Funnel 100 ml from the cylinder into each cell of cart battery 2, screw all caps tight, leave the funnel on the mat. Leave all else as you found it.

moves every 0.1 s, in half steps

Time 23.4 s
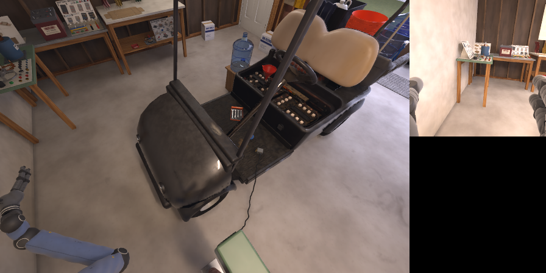C554 R235715338436501577577499564152t500408677i515590678m485590678e376785249

B519499489
B514499492
B508499495
hold
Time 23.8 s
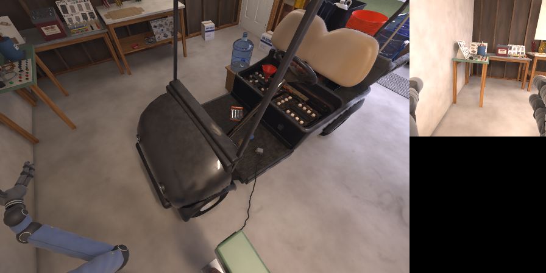C554 R235715344438501578578499562152t500408677i515590678m485590678e375785253

hold
hold
hold
hold
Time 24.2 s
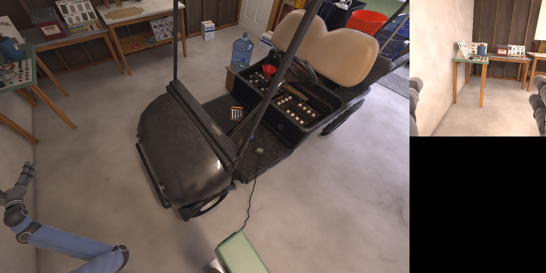C554 R235715344438501578578499562152t500408677i515590678m485590678e374785253

hold
hold
hold
B502500500
B504500500
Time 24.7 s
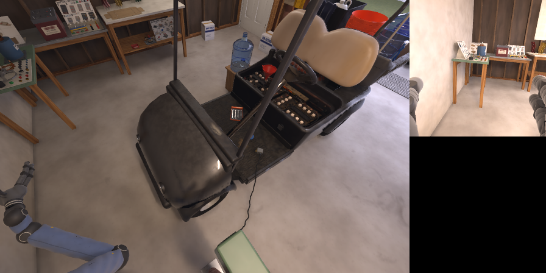C554 R235715344438500578578499562152t500408677i515590678m485590678e374785253

B507499500
B511499500
B514499499
B517498499
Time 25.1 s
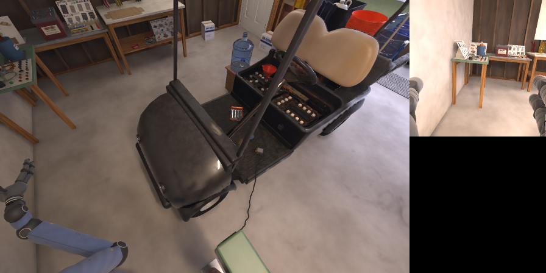C554 R233715349438501578578499562152t500408677i515590678m485590678e372785257

B521498500
B524498500
B526498499
B529498499
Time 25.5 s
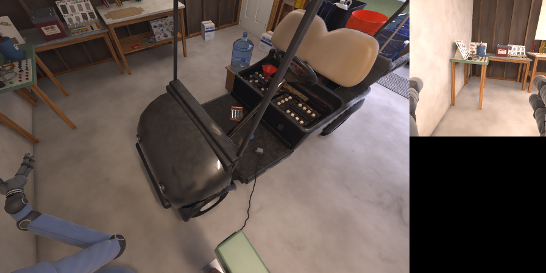C554 R227715359438501579578499562152t500408677i515590678m485590678e367785266

B532497500
B535497500
B538497499
B541497499
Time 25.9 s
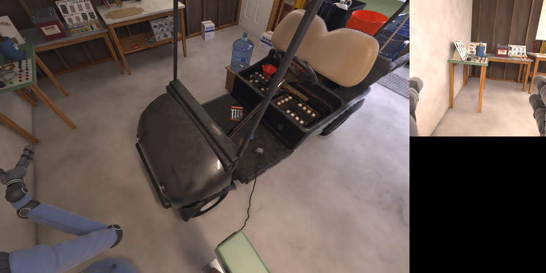C554 R219715372438501579579499562152t500408677i515590678m485590678e358785279

B544496499
B546496499
B548496499
B550496499
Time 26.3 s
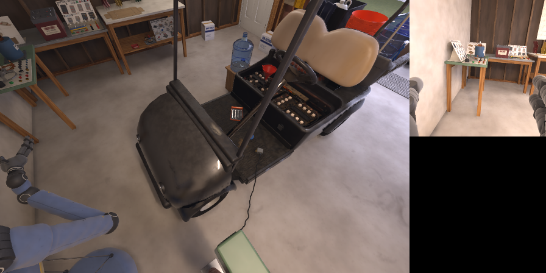C554 R208715390438501579579499562152t500408677i515590678m485590678e348785296

B552496499
B554495499
B556495499
B557495499
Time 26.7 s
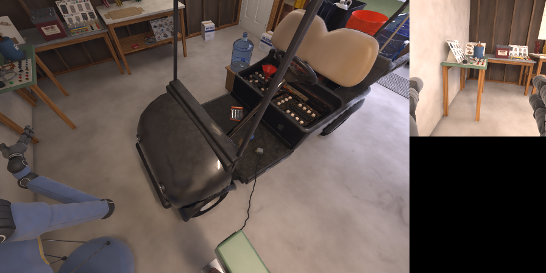C554 R196715412439501579579499561152t500408677i515590678m485590678e335785316

B559495499
B561495498
B562495498
B563495499
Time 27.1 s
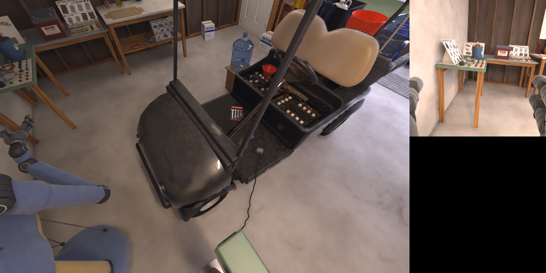C554 R182715435439501579579499561152t500408677i515590678m485590678e321785339

B564495499
B565494499
B566494499
B566495498
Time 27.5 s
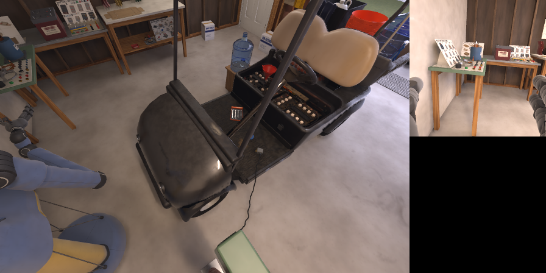C554 R167715461439501580580499561152t500408677i515590678m485590678e306785364

B566495498
B566494499
B567494499
B567494499
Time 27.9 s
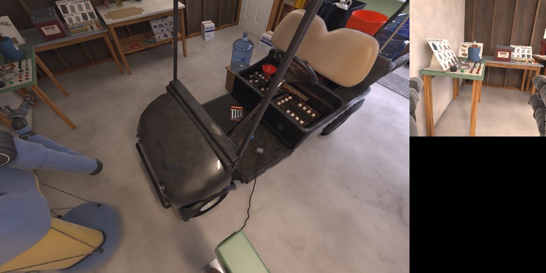C554 R153715487440501580580499560152t500408677i515590678m485590678e291785389

B566495498
B565495498
B565494499
B564494499
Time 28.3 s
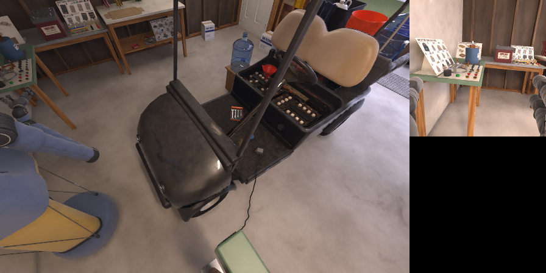C554 R138715512440501580580499560152t500408677i515590678m485590678e276785414

B563495499
B562495499
B561495498
B560495498
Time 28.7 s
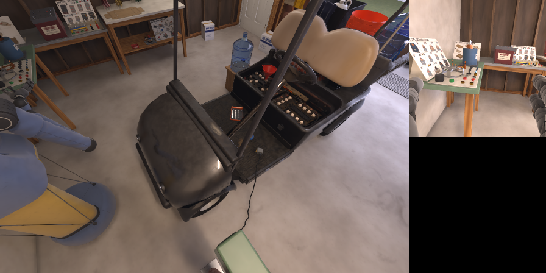C554 R125715536440501580580499560152t500408677i515590678m485590678e262785438

B558495499
B556495499
B554496499
B553496499
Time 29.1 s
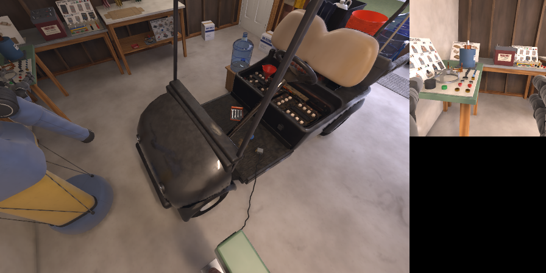C554 R113715558441501581581499559152t500408677i515590678m485590678e250785459

B550495499
B548496499
B546496499
B543496499
